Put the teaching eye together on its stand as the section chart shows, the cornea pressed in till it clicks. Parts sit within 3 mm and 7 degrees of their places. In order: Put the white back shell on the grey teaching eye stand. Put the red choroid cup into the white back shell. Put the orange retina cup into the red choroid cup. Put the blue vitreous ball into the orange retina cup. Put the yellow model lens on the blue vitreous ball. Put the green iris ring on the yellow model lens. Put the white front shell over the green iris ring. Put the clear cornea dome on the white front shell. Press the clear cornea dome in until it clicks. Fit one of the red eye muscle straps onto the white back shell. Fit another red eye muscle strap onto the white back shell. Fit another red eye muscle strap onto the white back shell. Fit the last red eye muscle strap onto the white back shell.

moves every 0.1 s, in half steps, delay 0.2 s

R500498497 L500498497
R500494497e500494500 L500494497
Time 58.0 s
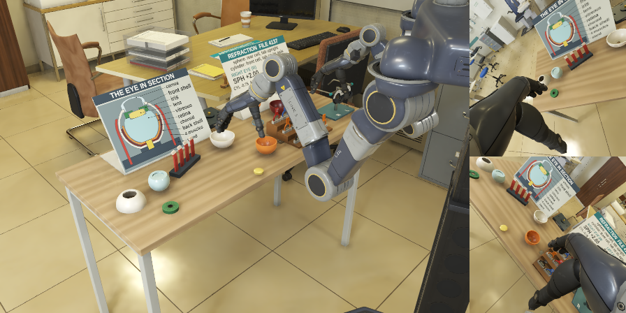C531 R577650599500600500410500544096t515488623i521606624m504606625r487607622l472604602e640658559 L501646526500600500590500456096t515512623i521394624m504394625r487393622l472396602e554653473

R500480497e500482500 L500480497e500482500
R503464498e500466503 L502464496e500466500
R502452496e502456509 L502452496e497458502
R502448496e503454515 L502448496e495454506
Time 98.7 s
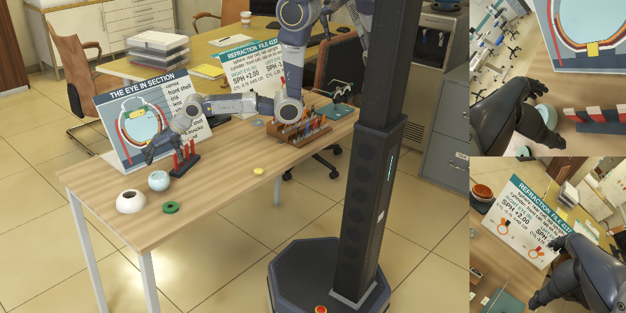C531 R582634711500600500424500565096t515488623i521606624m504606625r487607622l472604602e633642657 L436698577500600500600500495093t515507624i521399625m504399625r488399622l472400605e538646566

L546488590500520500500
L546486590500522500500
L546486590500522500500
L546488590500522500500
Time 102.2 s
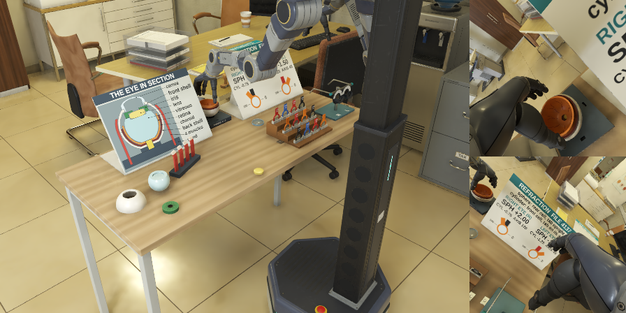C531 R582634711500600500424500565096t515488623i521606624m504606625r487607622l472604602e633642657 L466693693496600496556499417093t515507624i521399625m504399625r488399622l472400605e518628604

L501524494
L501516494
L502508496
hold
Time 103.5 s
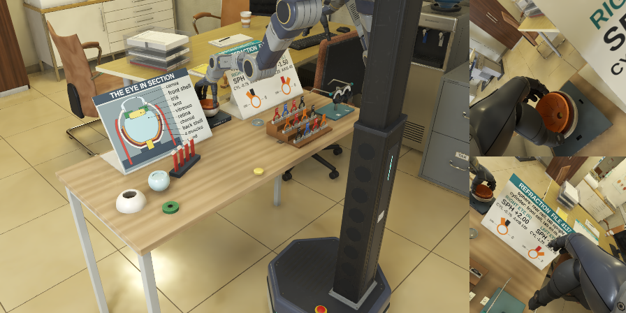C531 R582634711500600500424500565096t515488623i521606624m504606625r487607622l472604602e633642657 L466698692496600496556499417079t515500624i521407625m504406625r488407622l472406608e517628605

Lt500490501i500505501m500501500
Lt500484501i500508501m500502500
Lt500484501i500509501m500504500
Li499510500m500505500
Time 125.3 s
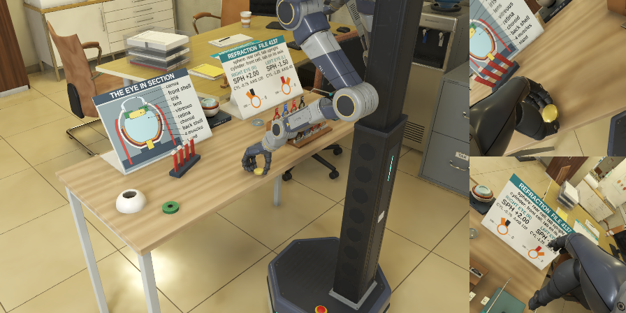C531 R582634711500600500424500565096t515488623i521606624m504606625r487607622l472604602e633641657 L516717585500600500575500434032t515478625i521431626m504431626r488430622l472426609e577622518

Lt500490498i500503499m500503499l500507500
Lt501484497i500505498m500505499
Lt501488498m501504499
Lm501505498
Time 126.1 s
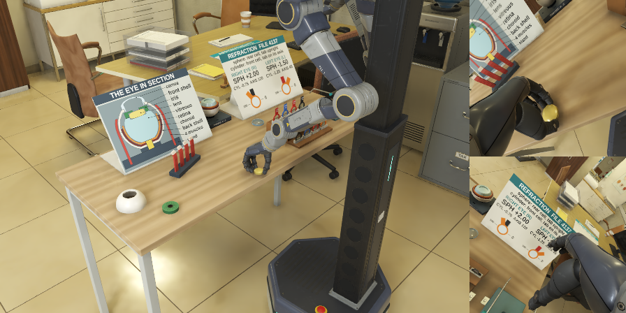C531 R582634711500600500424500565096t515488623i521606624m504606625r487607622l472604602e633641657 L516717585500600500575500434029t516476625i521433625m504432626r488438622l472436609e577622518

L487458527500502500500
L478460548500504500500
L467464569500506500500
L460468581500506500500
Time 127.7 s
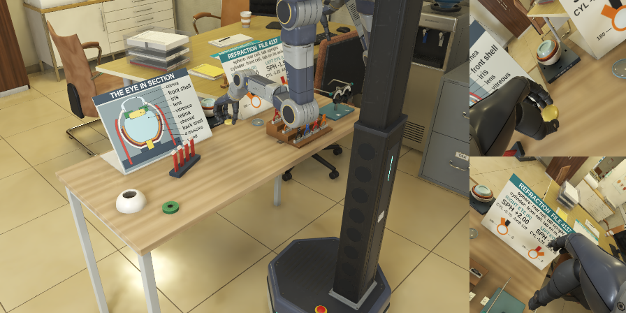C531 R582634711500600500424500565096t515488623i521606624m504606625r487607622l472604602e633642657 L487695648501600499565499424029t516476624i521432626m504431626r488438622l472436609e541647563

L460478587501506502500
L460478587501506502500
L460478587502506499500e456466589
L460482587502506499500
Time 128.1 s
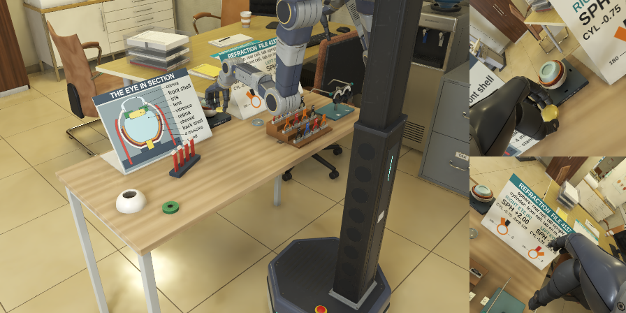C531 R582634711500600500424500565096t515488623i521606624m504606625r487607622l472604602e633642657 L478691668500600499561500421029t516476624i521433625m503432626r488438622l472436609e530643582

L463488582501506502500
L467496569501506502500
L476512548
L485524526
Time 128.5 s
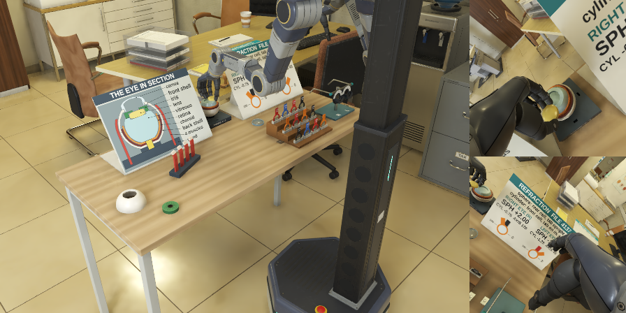C531 R582634711500600500424500565096t515488623i521606624m504606625r487607622l472604602e633642657 L469688687501600499557499418029t516476624i521433625m503432626r488438622l472436609e521632600

L494520509
hold
Lt500488497i500507498
Lt500490498i500506498m501505498
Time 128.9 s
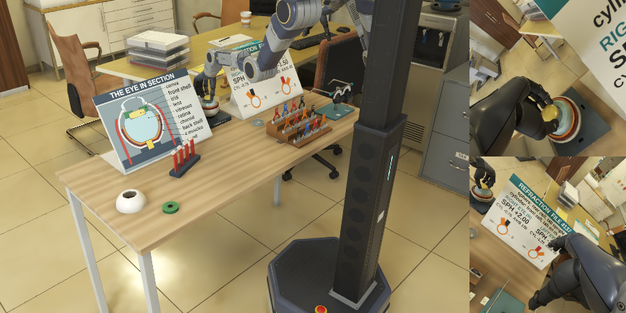C531 R582634711500600500424500565096t515488623i521606624m504606625r487607622l472604602e633642657 L466692693501600499556499417029t516476624i521433625m503432626r488438622l472436609e518628604

hold
hold
Li500505499
L501498494
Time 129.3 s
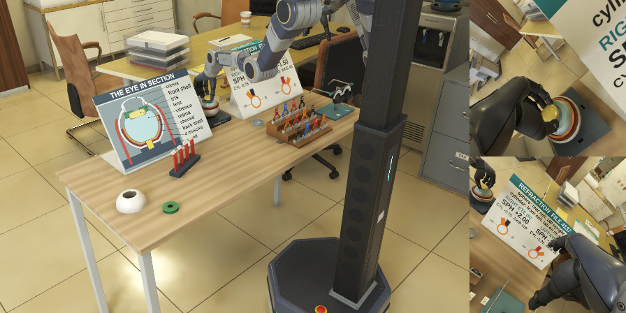C531 R582634711500600500424500565096t515488623i521606624m504606625r487607622l472604602e633642657 L466692693500600500556500417029t515476624i521433625m504432626r488438622l472436609e518629604

hold
hold
hold
L500502497
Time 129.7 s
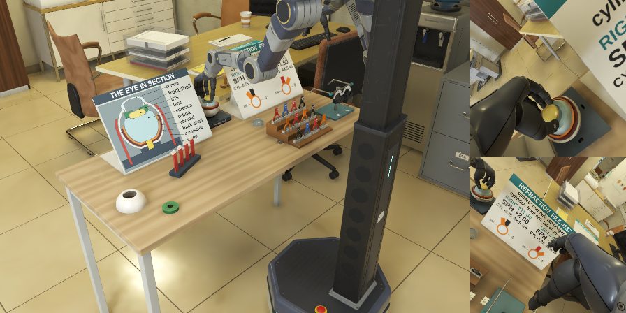C531 R582634711500600500424500565096t515488623i521606624m504606625r487607622l472604602e633642657 L466692693500600500556500417029t515476624i521433625m504432626r488438622l472436609e518629603

L500506497
L500508497
L500506497
hold
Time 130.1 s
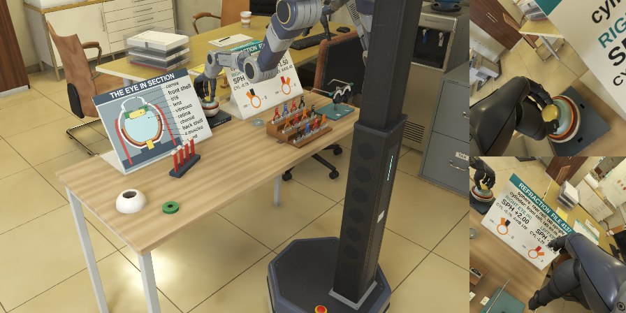C531 R582634711500600500424500565096t515488623i521606624m504606625r487607622l472604602e633642657 L466693693500600500556500417029t515476624i521433625m504432626r488438622l472436609e518629604

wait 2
Lt500495499i500503499m500502499
Lt500499500i500501500m500501500
Lt500502500i500498500m500499500r500498500l500498500
Lt500503500i500497500m500497500r500497500l500497500
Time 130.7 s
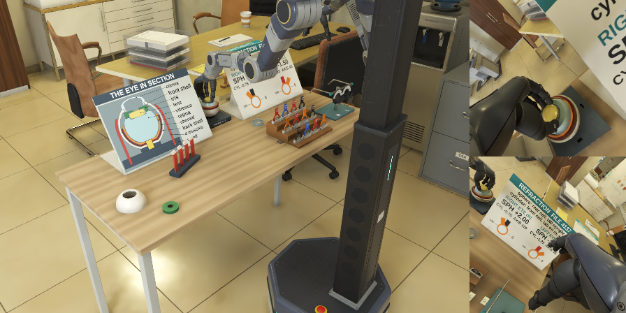C531 R582634711500600500424500565096t515488623i521606624m504606625r487607622l472604602e633642657 L466694693500600500556500417030t515477624i521433625m504431626r488438622l472436609e518629604

Lt500503500i500496500m500496500r500495500l500495500
Lt500507500i500492500m500492500r500489500l500489500
Lt500514500i500485500m500485500r500478500l500478500
Lt500511500i500487500l500484500
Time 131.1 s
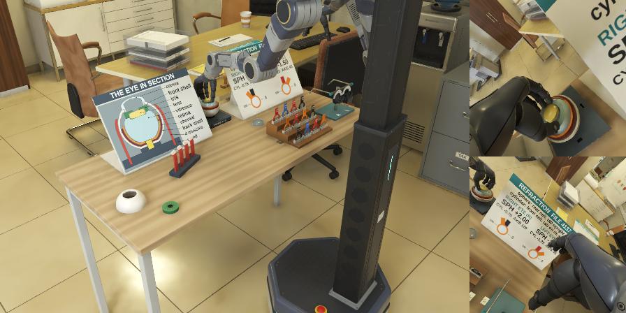C531 R582634711500600500424500565096t515488623i521606624m504606625r487607622l472604602e633642657 L466694693500600500556500417037t515480625i521429625m504428626r488434622l472432609e518629604

Ll501492499
Ll501497499
hold
hold
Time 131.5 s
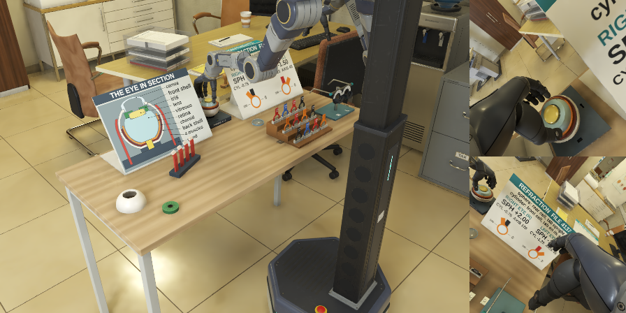C531 R582634711500600500424500565096t515488623i521606624m504606625r487607622l472604602e633642657 L466694693500600500556500417063t515492625i521415625m504414626r488414622l472413610e518629604

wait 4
L499488496
L499470496
L504454485501496502500
L513444463500488500500
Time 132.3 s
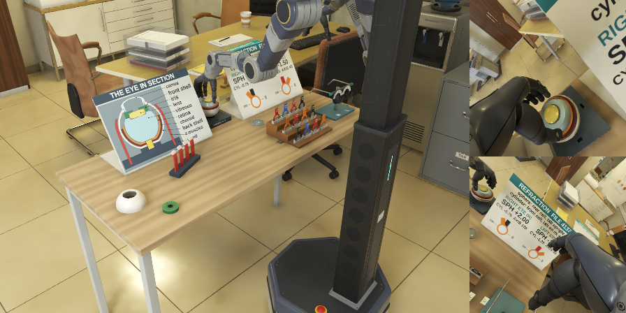C531 R582634711500600500424500565096t515488623i521606624m504606625r487607622l472604602e633642657 L466692693500600500556500417064t515493625i521414625m504414626r488413622l473411609e518629603

L522444439500480500500
L528448420500476500500
L529458407499474498500
L525468399499472498500
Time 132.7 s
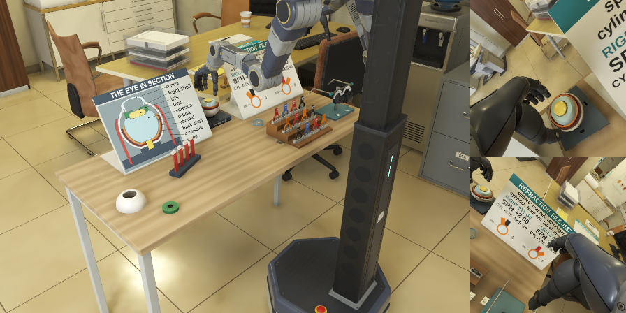C531 R582634711500600500424500565096t515488623i521606624m504606625r487607622l472604602e633642657 L469680684499600501565501424064t515493625i521414625m504414626r488413622l473411609e526638593

L517480395499472498500
L508490392499472498500
L498500392499472498500
L488510392497472500500
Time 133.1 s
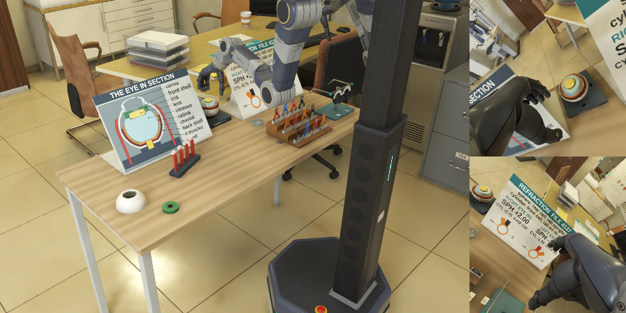C531 R582634711500600500424500565096t515488623i521606624m504606625r487607622l472604602e633642657 L474674665500600501577501437064t515493625i521414625m504414626r488413622l473411609e532643582

L482518394497472500500
L476522396500472500500
L473524399500472500500
L473526399499472498500
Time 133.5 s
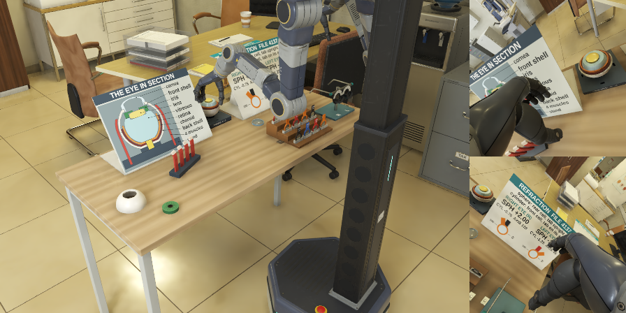C531 R582634711500600500424500565096t515488623i521606624m504606625r487607622l472604602e633642657 L472676642500600500589500455064t515493625i521414625m504414626r488413622l473411609e539646568

L474526400500472500500
L474526400500472500500
L473526399498472501500
L474526400498472501500
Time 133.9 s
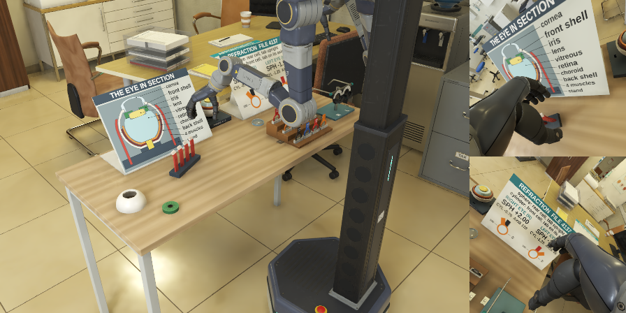C531 R582634711500600500424500565096t515488623i521606624m504606625r487607622l472604602e633642657 L465682617500600501597500477064t515493625i521414625m504414626r488413622l473411609e547646556

L472526401500472500500
L472526401500472500500
L474526400500472500500
L473526399498472501500
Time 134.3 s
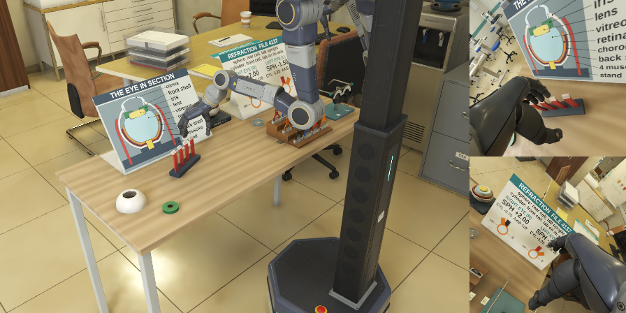C531 R582634711500600500424500565096t515488623i521606624m504606625r487607622l472604602e633641657 L459688595500600500600500499064t515493625i521414625m504414626r488413622l473411609e552646553

L473526399498472501500
L474526400500472500500
L474526400500472500500
L474526400498472501500
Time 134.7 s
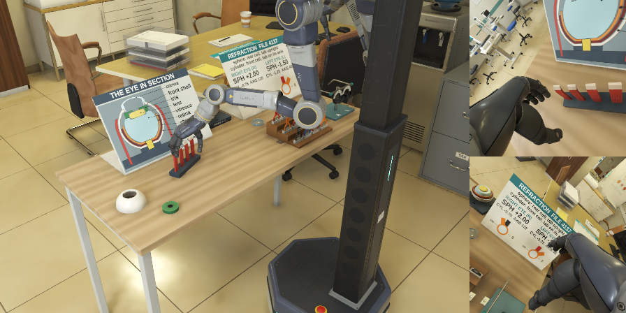C531 R582634711500600500424500565096t515488623i521606624m504606625r487607622l472604602e633641657 L453693576500600500598500518064t515493625i521414625m504414626r488413622l473411609e554645554

L472526401498472501500
L472526401498472501500
L476530406500474500500
L478532417500476500500
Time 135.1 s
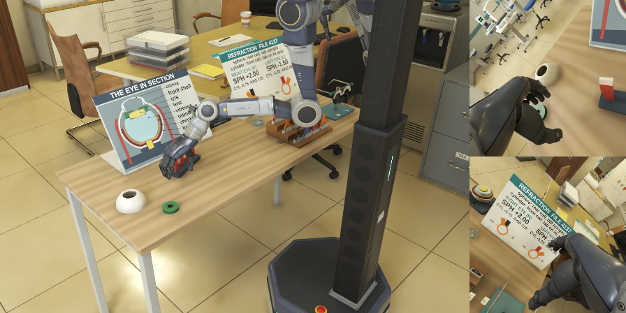C531 R582634711500600500424500565096t515488623i521606624m504606625r487607622l472604602e633641657 L447700554500600500592500538064t515493625i521414625m504414626r488413622l473411609e550646559

L484536437498482501500
L490540460498490501500
L497532480498494501500
L500514493
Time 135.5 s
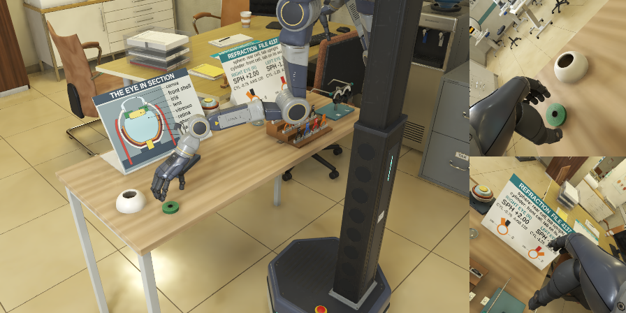C531 R582634711500600500424500565096t515488623i521606624m504606625r487607622l472604602e633642657 L442708535501600500584499555064t515493625i521414625m504414626r488413622l473411609e539646566

hold
hold
hold
hold
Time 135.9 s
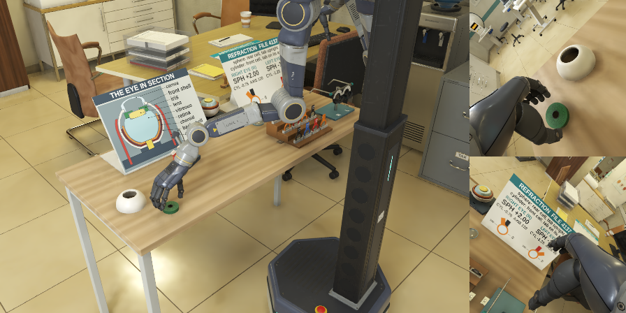C531 R582634711500600500424500565096t515488623i521606624m504606625r487607622l472604602e633642657 L442711533500600500583500556064t515493625i521414625m504414626r488413622l473411609e538646567

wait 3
L503514500
L503526500
L502526499
L500520500
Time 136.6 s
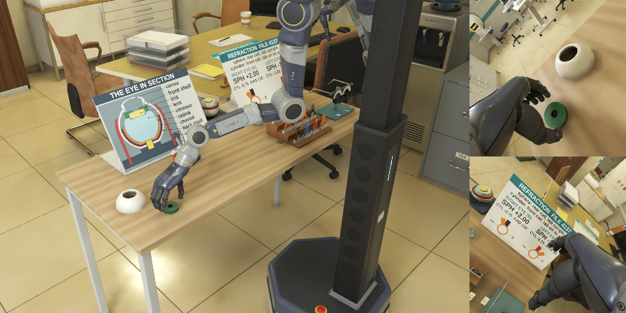C531 R582634711500600500424500565096t515488623i521606624m504606625r487607622l472604602e633641657 L442714534500600500583500556064t515493625i521414625m504414626r488413622l473411609e538646567

L500510500
hold
hold
L502500499t500496500i500505500m500504500r500504500l500505500
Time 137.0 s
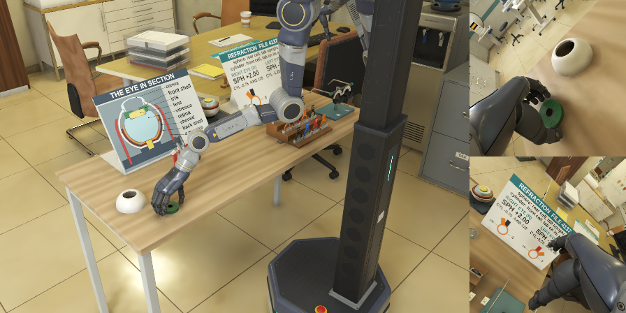C531 R582634711500600500424500565096t515488623i521606624m504606625r487607622l472604602e633642657 L441717534500600500583500556064t515493625i521414625m504414626r488413622l473411609e537646567

Lt500495500m500505500r500505500
Lt500495500i500505500m500505500r500505500l500505500
Lt500496500i500505500m500505500r500505500l500505500
Lt500496500i500505500m500506500r500505500l500505500
Lt500496500i500505500m500506500r500505500l500505500
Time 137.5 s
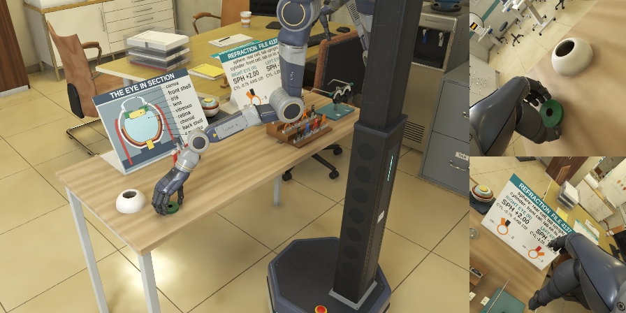C531 R582634711500600500424500565096t515488623i521606624m504606625r487607622l472604602e633642657 L442717534500600500583500556052t515487625i521421625m504420626r488419622l473418609e537646567

Lt500501500i500505500m500502500r500505500l500505500
Lt500496499i500501500m500501499r500505500l500505500
Lt500489499i499502500m500502499
Lt501483498i499505499m500503499
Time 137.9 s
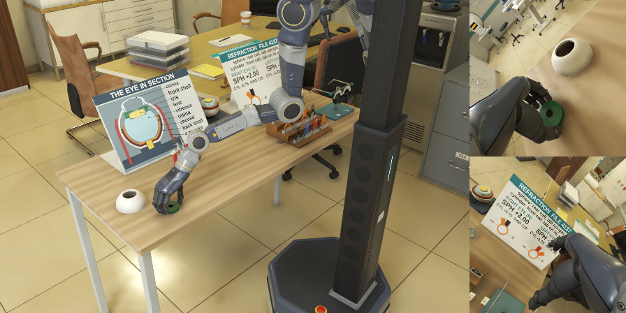C531 R582634711500600500424500565096t515488623i521606624m504606625r487607622l472604602e633642657 L442717534500600500583500556049t515488624i522424625m504423626r488426622l473425609e537646567

Lt501486498i499507499m500504499
Lt500486498i500509499m500507499r500502500l500502500
Li500510499
hold
